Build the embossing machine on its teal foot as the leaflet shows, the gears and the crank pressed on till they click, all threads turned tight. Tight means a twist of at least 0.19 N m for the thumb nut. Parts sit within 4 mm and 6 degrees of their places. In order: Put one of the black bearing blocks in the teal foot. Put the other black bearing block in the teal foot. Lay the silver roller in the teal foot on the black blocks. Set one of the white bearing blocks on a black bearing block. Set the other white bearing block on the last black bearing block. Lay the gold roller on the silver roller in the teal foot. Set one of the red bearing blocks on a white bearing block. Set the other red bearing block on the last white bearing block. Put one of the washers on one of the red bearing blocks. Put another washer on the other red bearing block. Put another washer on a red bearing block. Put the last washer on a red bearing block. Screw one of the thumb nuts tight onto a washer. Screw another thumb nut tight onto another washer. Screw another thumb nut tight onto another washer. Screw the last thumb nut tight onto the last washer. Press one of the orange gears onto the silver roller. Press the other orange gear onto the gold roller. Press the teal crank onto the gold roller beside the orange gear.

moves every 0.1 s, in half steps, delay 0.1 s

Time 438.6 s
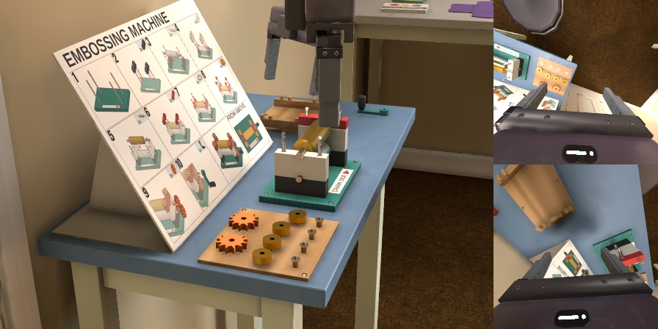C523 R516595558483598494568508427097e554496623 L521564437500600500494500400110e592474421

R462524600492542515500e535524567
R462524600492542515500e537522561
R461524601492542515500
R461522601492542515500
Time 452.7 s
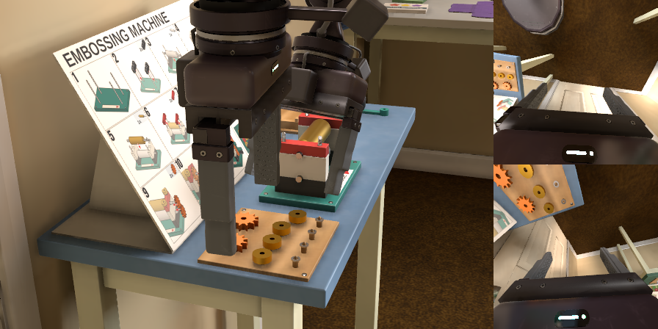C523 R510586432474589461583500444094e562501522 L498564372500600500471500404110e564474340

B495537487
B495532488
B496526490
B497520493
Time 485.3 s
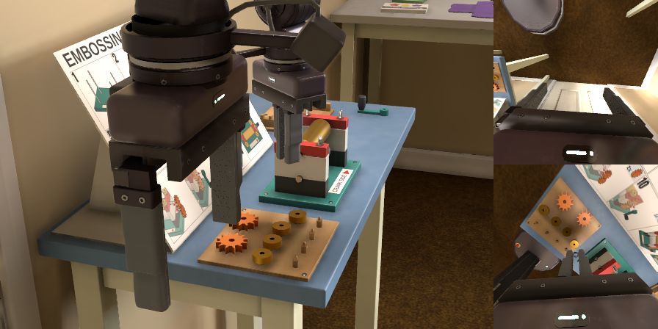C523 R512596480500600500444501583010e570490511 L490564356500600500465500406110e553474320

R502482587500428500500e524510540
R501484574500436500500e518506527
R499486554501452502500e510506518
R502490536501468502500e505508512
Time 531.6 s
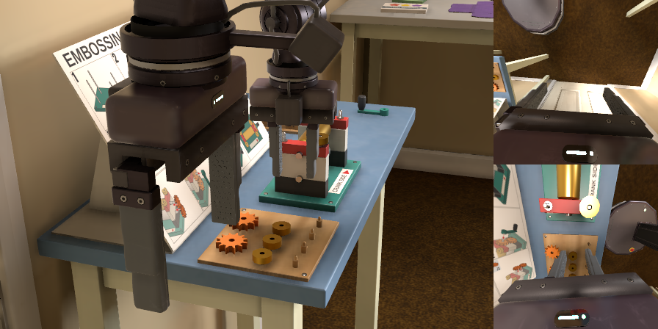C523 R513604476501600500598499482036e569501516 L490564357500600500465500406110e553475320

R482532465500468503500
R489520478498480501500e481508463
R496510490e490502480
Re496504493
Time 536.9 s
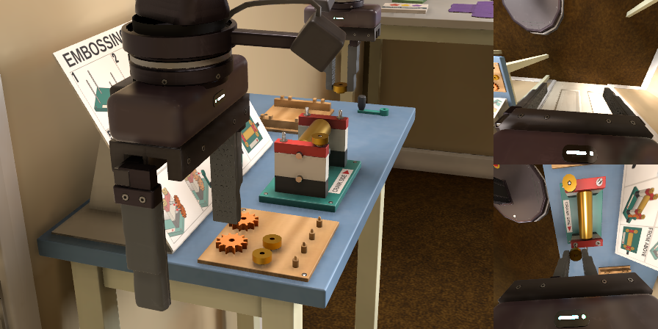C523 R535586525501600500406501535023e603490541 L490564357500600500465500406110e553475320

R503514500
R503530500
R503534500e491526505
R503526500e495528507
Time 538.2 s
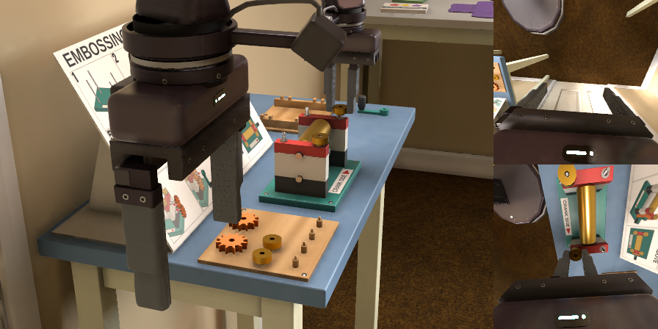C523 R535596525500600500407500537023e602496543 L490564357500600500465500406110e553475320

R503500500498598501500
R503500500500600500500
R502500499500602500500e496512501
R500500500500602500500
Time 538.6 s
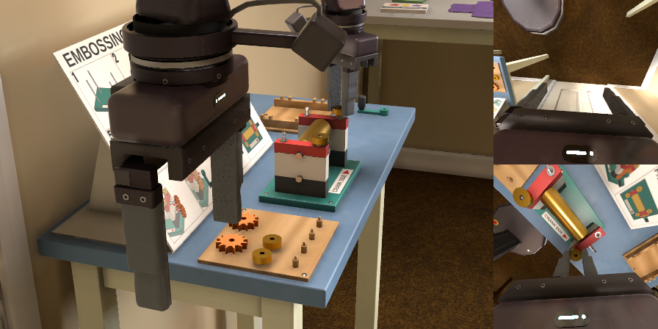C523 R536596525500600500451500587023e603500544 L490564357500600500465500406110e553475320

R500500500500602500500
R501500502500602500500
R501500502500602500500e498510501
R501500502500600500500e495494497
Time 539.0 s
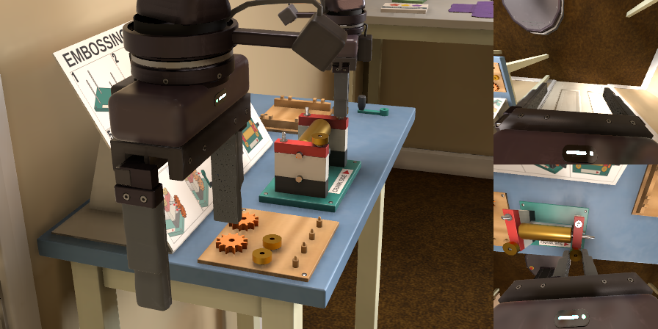C523 R536596525500600500527500596023e603503545 L490564357500600500465500406110e553475320

R501500502500600500500
R501500502500600500500e497504500
R501500502500602500500e495494497
R503500503500602500500
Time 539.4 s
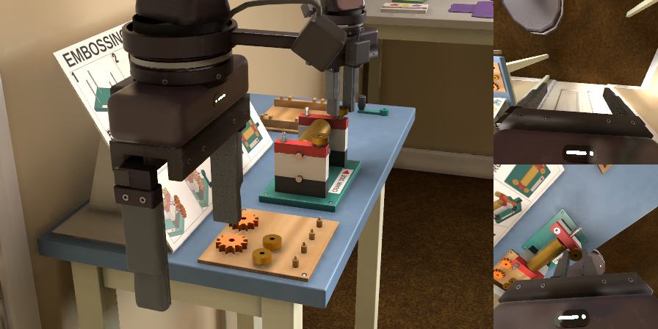C523 R535596525500600500586500551023e603504545 L490564357500600500465500406110e553475320

R503500503500600500500e497506500
R503500503500602500500e495498497
R503500503500602500500e495496497
R503500503500600500500
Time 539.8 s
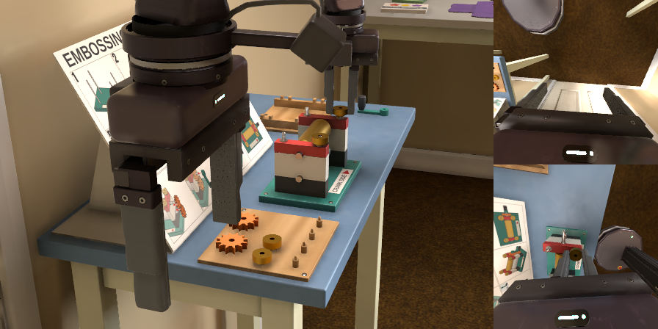C523 R535596525500600500597500475023e603503544 L490564357500600500465500406110e553475320

R504500502500600500500e496500498
R504500502500602500500e493492495
R504500502500602500500
R504500502500602500500e493508498
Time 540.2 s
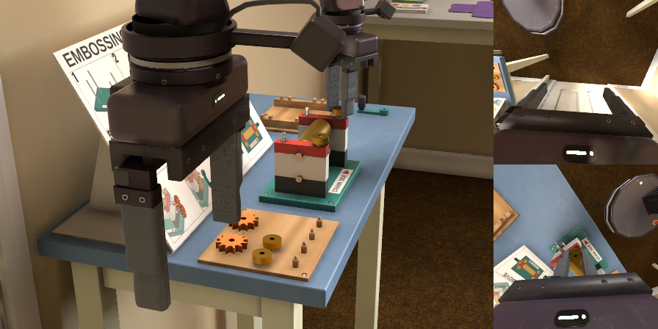C523 R535596525500600500552500415023e603503544 L490564357500600500465500406110e553475320

R506500500500600500500e490498495
R506500500500600500500
R506500500500602500500e497506500
R504500499500596500500
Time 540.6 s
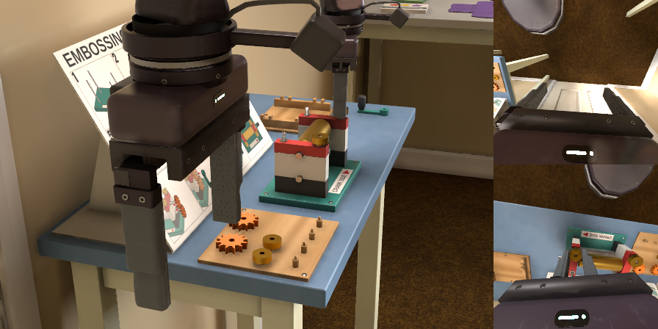C523 R535596525500600500478500403023e603504545 L490564357500600500465500406110e553475320

R504500499500572500500
R504500499500548500500
R504500499499524498500
hold
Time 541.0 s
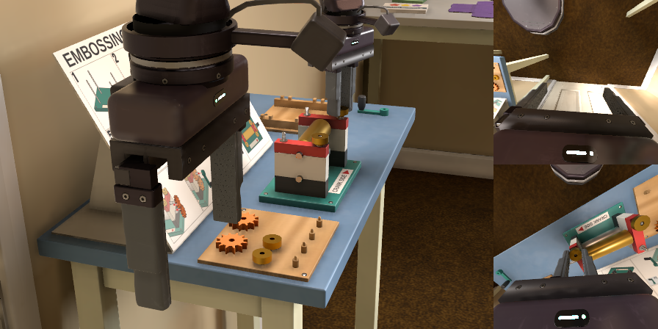C523 R535596525500600500429500430023e603505545 L490564357500600500465500406110e553475320

R504500499500500500500
hold
hold
R504500499500498500510
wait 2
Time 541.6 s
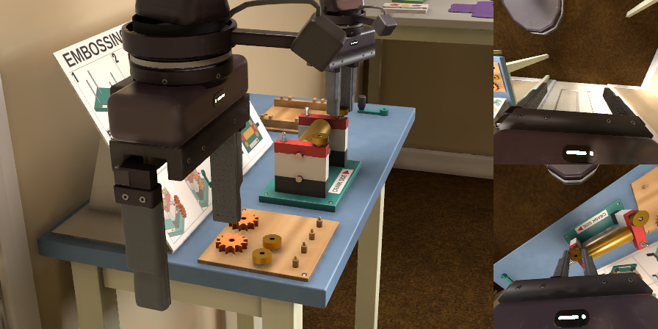C523 R535596525500600500427500432023e603506545 L490564357500600500465500406110e553475320

hold
R502498499500492500500
R502498499500454500500
R500498500500414500500e493486495
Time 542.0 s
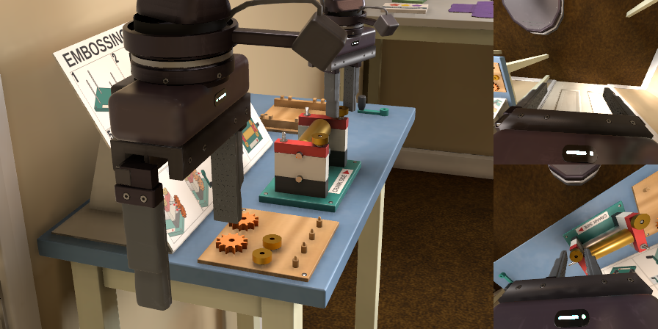C523 R536596525500600500432500427033e603506545 L490564357500600500465500406110e553475320

R502500499500396500500
R503498500500392500500e492484494
R503498500500394500500
R501498502500394500500
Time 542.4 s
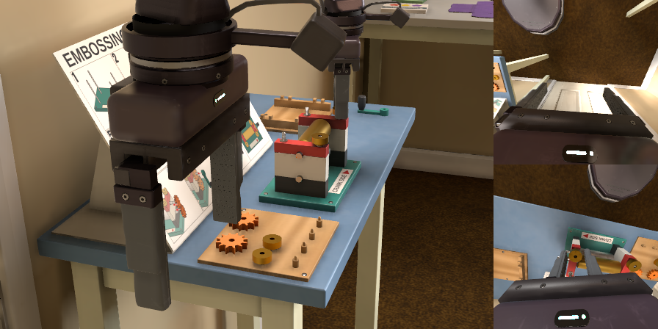C523 R535596525500600500504500400033e603503544 L490564357500600500465500406110e553475320

R503500500500392500500e491482492
R501498502500392500500
R503498500500392500500
R503500500498392501500e493484492
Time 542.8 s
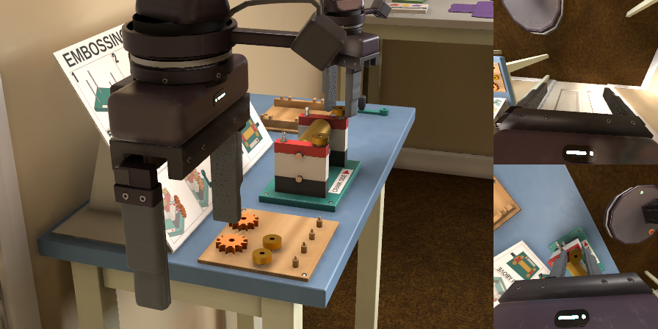C523 R535596525501600500576500435033e602499543 L490564357500600500465500406110e553474320

R503500500500392500500e496490495
R502498499501392502500
R503498500500394500500e496500498
R503498500500394500500e498506501
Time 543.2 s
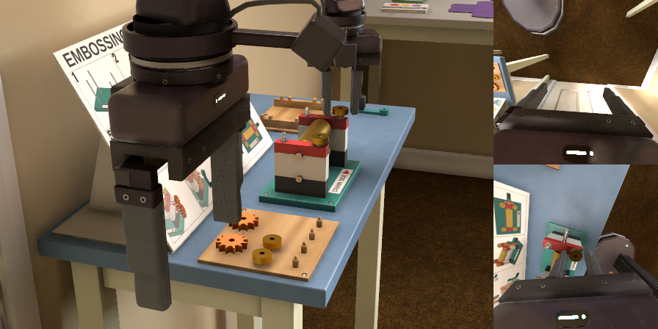C523 R535596525500600500599500512033e601497542 L490564357500600500465500406110e553475320

R503500500500392500500
R503500500500392500500e496500498
R503498500500392500500
R503498500500392500500e496500498
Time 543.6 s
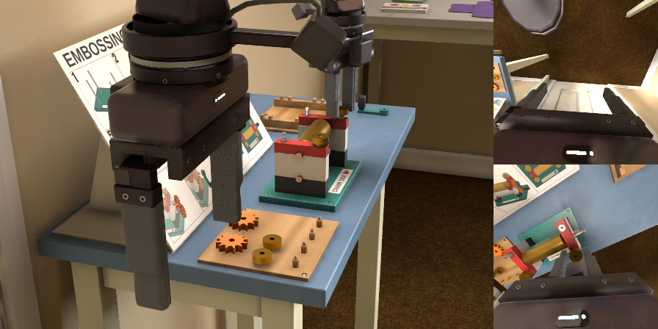C523 R535596525500600500559500581033e601497543 L490564357500600500465500406110e553475320

R502498499500392500500e498506501
R503500500500394500500
R501500502498394501500e496502498
R503498500498392501500
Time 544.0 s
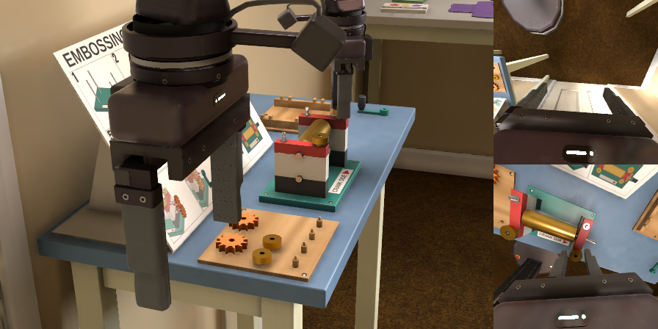C523 R535596525500600500481500598033e601497543 L490564357500600500465500406110e553475320

R503498500500392500500e496500498
R502498499500392500500e494508500
R503500500500392500500
R503500500500398500500
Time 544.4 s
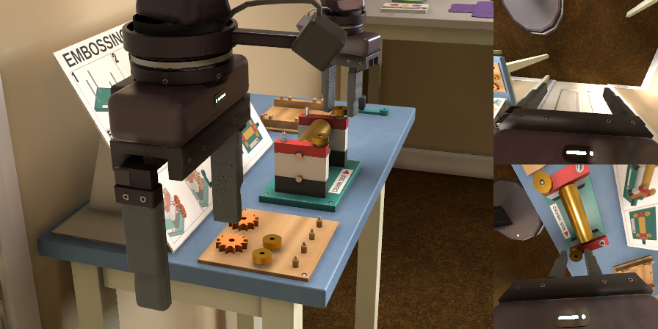C523 R535596525500600500415500553033e602497543 L490564357500600500465500406110e553475320

R503498500500422500500
R503498500500452500500
R502500499500478500500
hold
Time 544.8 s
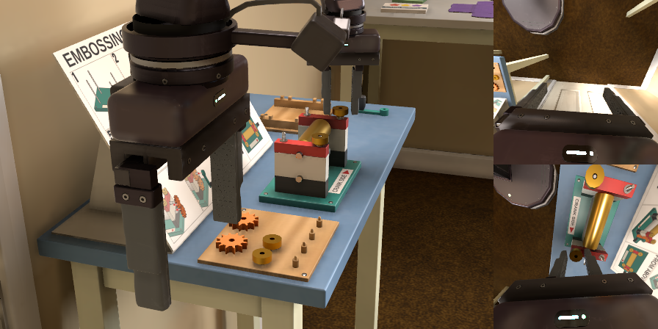C523 R535596525500600500400500504033e601495542 L490564357500600500465500406110e553475320

hold
R503498503500500500484
hold
R503498500
hold
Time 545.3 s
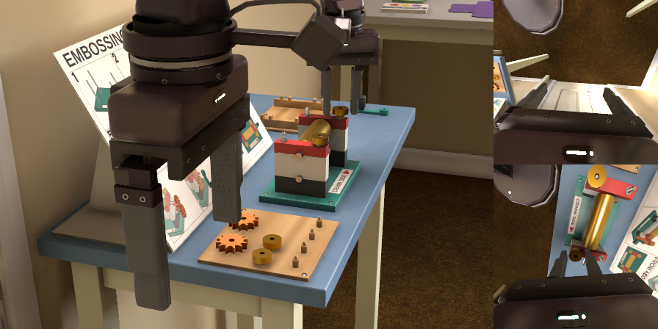C523 R535596525500600500400500503033e601495542 L490564357500600500465500406110e553475320

hold
hold
R503500500500508500500
R503500500500546500492
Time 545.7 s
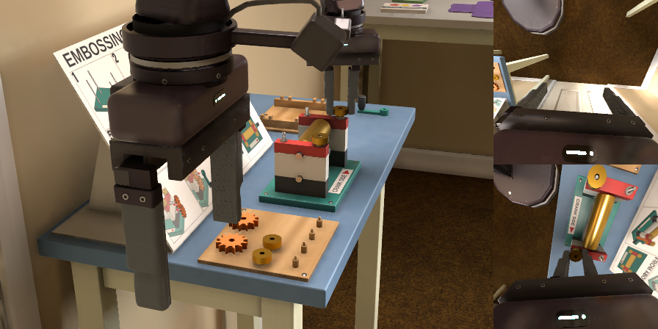C523 R535596525500600500400501503023e601495542 L490564357500600500465500406110e553475320

R503500500501588502500
R503500500501606502500
R503500500500608500500e501514504
R503500500500608500500
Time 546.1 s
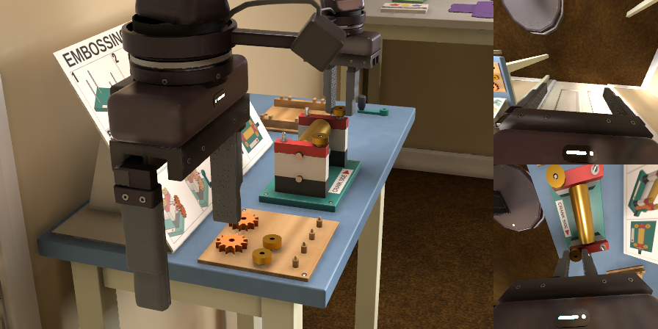C523 R535596525500600500417500556023e602499543 L490564357500600500465500406110e553475320

R503500500500610500500
R503500500500608500500
R503500500500608500500e494512500
R503500500500610500500
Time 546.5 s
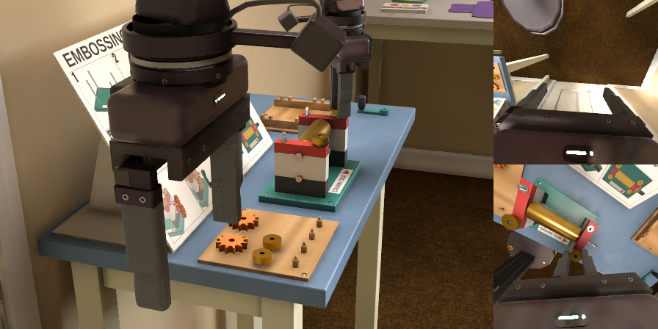C523 R535596525500600500485500599023e603502544 L490564357500600500465500406110e553475320

R503500500500610500500e498510501
R503500500500608500500e495496497
R503500500500608500500
R503500500500610500500e497504500
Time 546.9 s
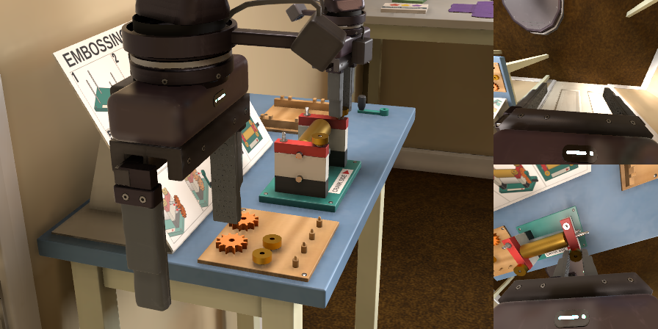C523 R535596525500600500563500578023e603503544 L490564357500600500465500406110e553475320

R503500500500610500500e490496495
R503500500500608500500
R503500500500608500500e493508498
R503500500500608500500e490498495
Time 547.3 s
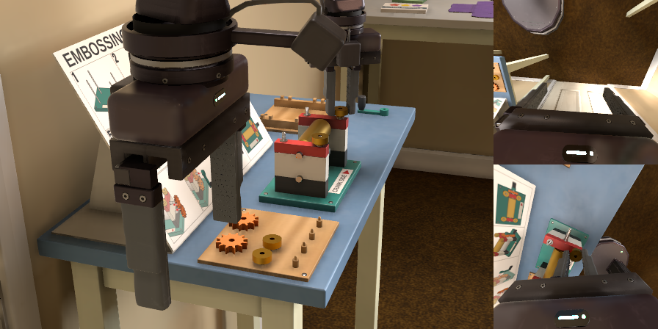C523 R535596525500600500600500505023e603503545 L490564357500600500465500406110e553475320

R503500500500610500500
R503500500500610500500e492504497
R503500500500608500500e495494497
R503500500500608500500
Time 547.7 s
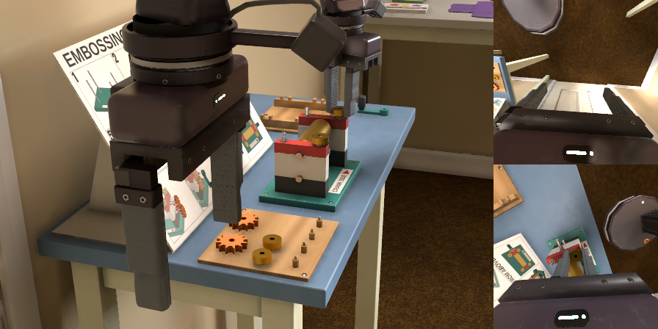C523 R535596525500600500571500430023e603504545 L490564357500600500465500406110e553475320

R503500500500610500500e492502497
R503500500500610500500e495494497
R503500500500608500500
R503500500500608500500e498510501
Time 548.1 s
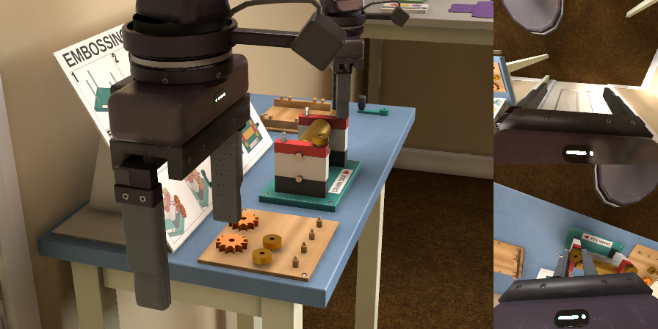C523 R535596525500600500496500400023e603503544 L490564357500600500465500406110e553475320

R503500500500604500500
R503500500500580500500
R503500500500550500500
R503500500500522500500
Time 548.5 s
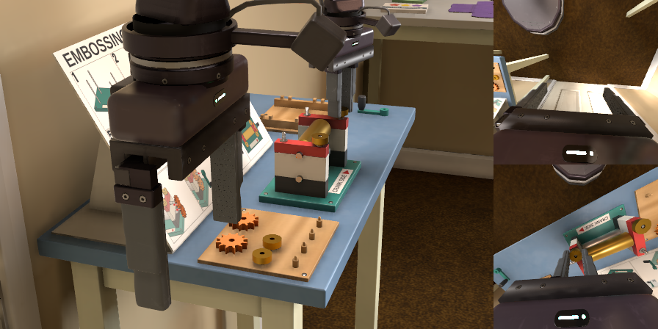C523 R535596525500600500430500429023e603506545 L490564357500600500465500406110e553475320

R503500500500506500500
hold
hold
R503500500500500500510
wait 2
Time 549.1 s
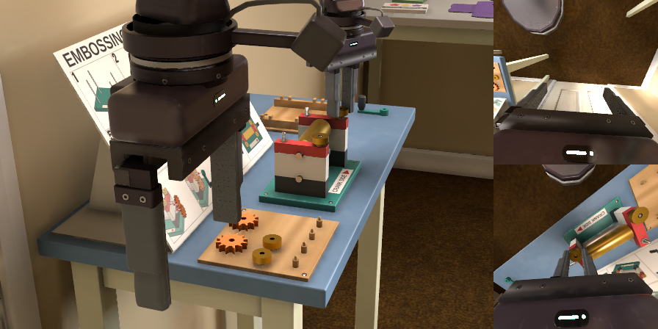C523 R535596525500600500423500436023e603506545 L490564357500600500465500406110e553475320

hold
hold
hold
R502498499498476501500
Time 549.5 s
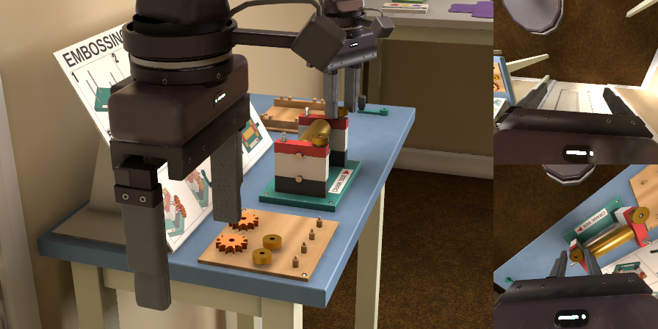C523 R536597525500600500423500436033e603506545 L490564357500600500465500406110e553475320

R502498499498432501500e493488495
R503498500500402500500
R503498500500394500500
R503498500500392500500e492484494
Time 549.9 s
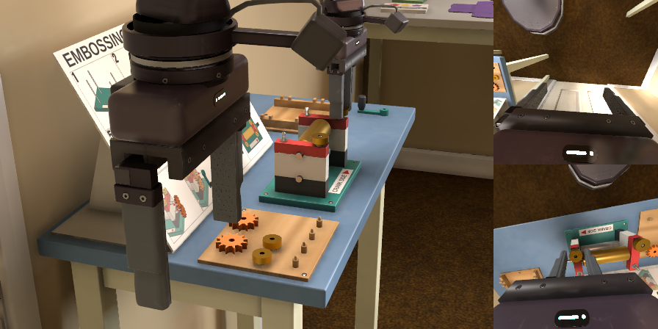C523 R535596525500600500467500405033e603504545 L490564357500600500465500406110e553475320

R501498502500392500500
R501498502500392500500
R503500500501392502500e491484492
R502498499501392502500
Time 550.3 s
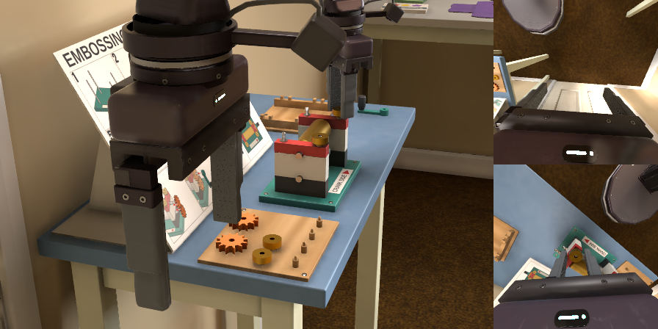C523 R535596525501600500547500412033e602501544 L490564357500600500465500406110e553475320

R503498500500392500500
R503500500500394500500e489484491
R503500500500394500500e493494495
R502498499500392500500
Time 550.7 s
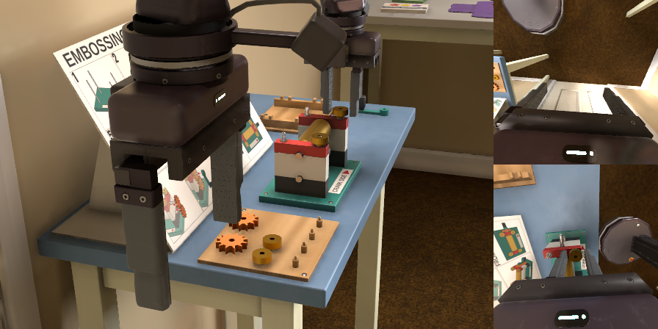C523 R535596525500600501597500475033e601497543 L490564357500600500465500406110e553475320

R503498500500392500500e496502498
R503498500500392500500
R503500500500394500500
R502498499500392500500e498504501
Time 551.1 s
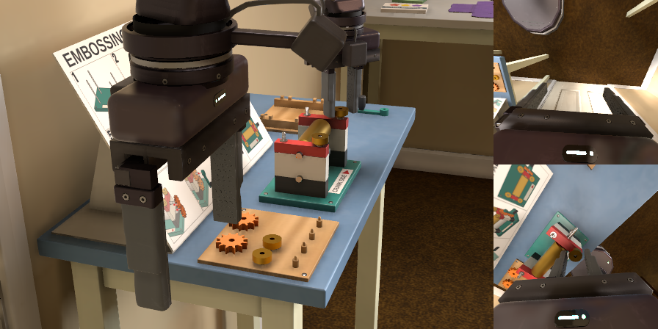C523 R535596525500600500584500554033e601497542 L490564357500600500465500406110e553475320

R503498500500392500500
R504500502500394500500e497504500
R503500500498392501500e497506500
R503500500500392500500
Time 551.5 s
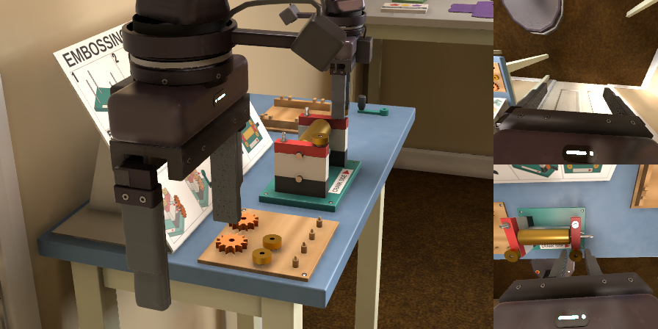C523 R535596525500600500518500598033e602497543 L490564357500600500465500406110e553475320

R501498502500392500500e492502497
R502498499500392500500
R503500500500394500500
R503498500500392500500e497504500
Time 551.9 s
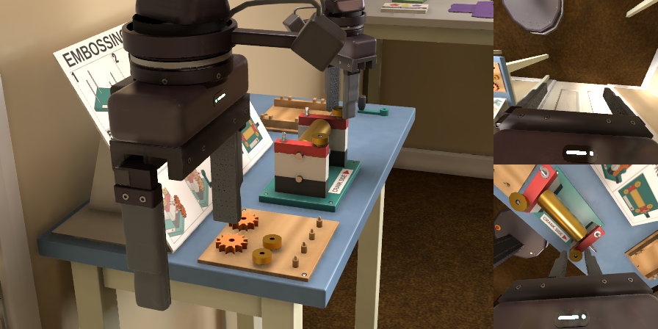C523 R535596525500600500440500580033e601497543 L490564357500600500465500406110e553475320

R503498500500392500500
R503500500500410500500
R500498500500438500500
R503498500500466500500
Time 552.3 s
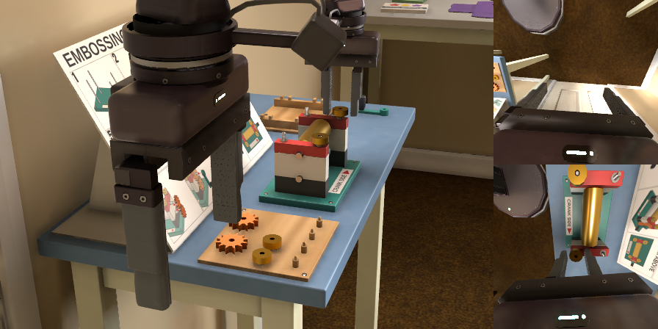C523 R535596525500600500402500520033e601496542 L490564357500600500465500406110e553475320

R503498500498486501500
hold
R503500500500500500500
R503500500500500500484
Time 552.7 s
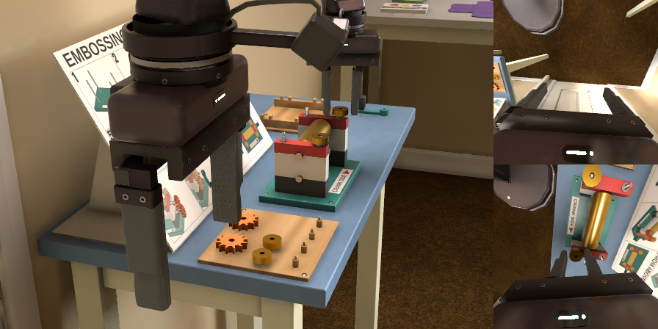C523 R535596525500600500400500509033e602496542 L490564357500600500465500406110e553475320

hold
hold
hold
hold
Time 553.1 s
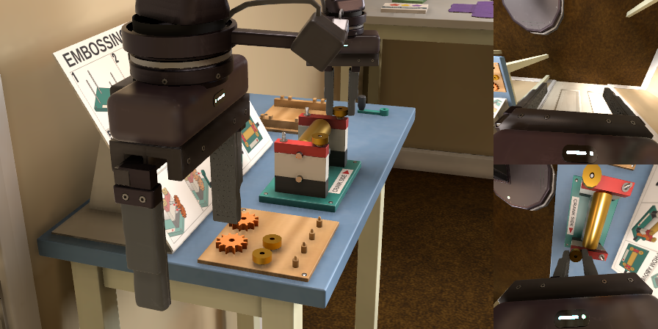C523 R535596525500600500400500509023e602496542 L490564357500600500465500406110e553475320

hold
R503498500500526500492
R503498500500570500500
R503498500500598500500
R503498500500606500500
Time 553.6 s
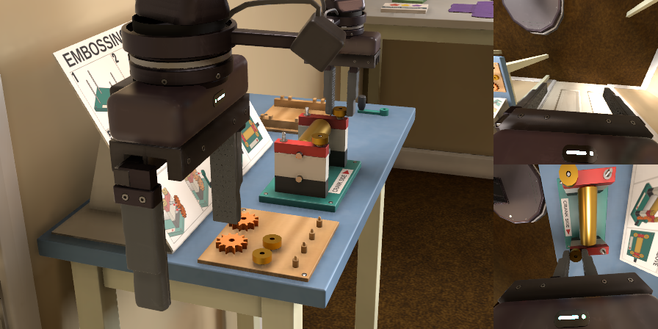C523 R535596525500600500410500543023e602497543 L490564357500600500465500406110e553475320

R503498500500606500500e496514501
R503498500500608500500
R503498500500608500500
R503498500499608498500
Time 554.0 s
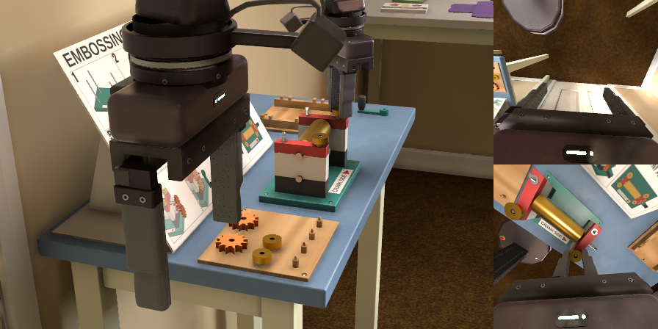C523 R535596525500600500470500595023e603501544 L490564357500600500465500406110e553475320

R503498500499608498500e496514501
R503498500500608500500
R503498500500608500500e495494497
R503498500500608500500
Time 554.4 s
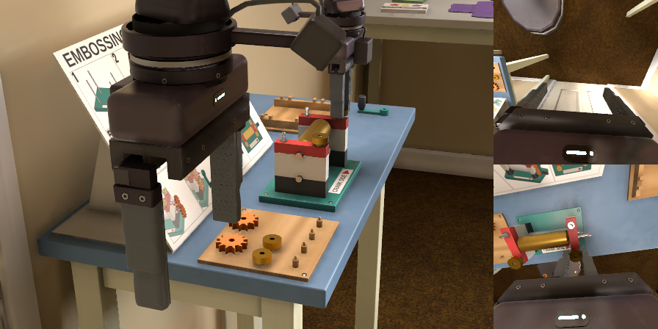C523 R535596525500600500550500587023e603504545 L490564357500600500465500406110e553475320

R503498500500606500500e497504500
R503498500500608500500e496498498
R503498500500608500500e496498498
R503498500500608500500e497504500
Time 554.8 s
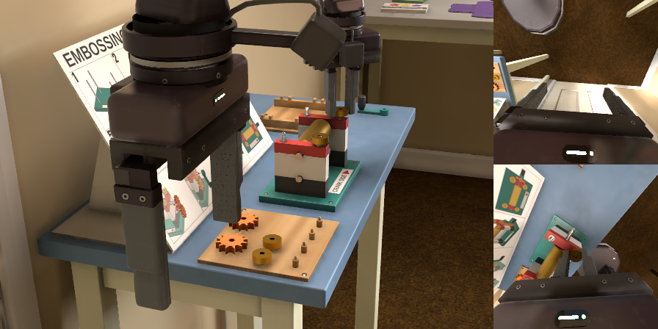C523 R535597525500600500597500523023e603504544 L490564357500600500465500406110e553475320

R503498500500608500500e495496497
R503498500500606500500
R503498500500608500500e497504500
R502498499500608500500e495492497
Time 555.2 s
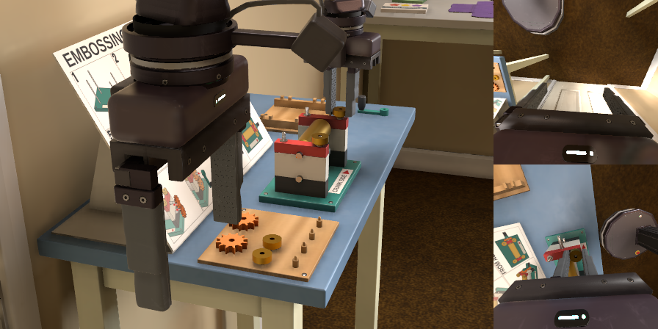C523 R535597525500600500583500444023e603504545 L490564357500600500465500406110e553475320

R502498499500608500500
R502498499500608500500e497504500
R503498500500608500500e495496497
R503498500500608500500
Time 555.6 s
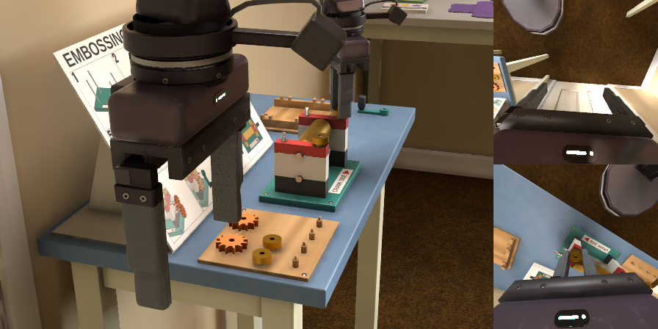C523 R535597525500600500515500401023e603504545 L490564357500600500465500406110e553475320

R503498500500606500500e498510501
R503498500500608500500
R503498500500592500500
R503498500500562500500e497506500
